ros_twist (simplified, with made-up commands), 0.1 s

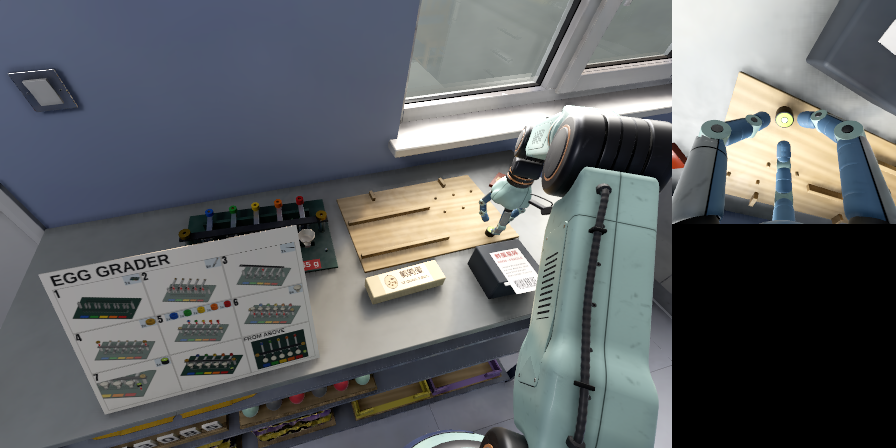R 501 -383 54, 0 0 -100, 7 100 0, 37, tips 0 -26 147, 23 13 147, -23 13 147. Base. Head -15 48. Camera 45 190 704, 65 -17 -74, -26 -97 0

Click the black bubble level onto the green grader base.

twist: {linear: {x: -0.001, y: -0.001, z: -0.078}, angular: {x: 0.00, y: 0.00, z: 0.00}}
gripper: {position: 0.036}
thumb: {thumb_x: 0.000, thumb_y: 0.000, thumb_z: 0.000}
index: {index_x: 0.000, index_y: 0.000, index_z: 0.000}
middle: {middle_x: 0.000, middle_y: 0.000, middle_z: 0.000}
cmd_vel: {linear: {x: 0.000, y: 0.000}, angular: {z: 0.00}}
head: {pan: 0.00, tilt: 0.00}
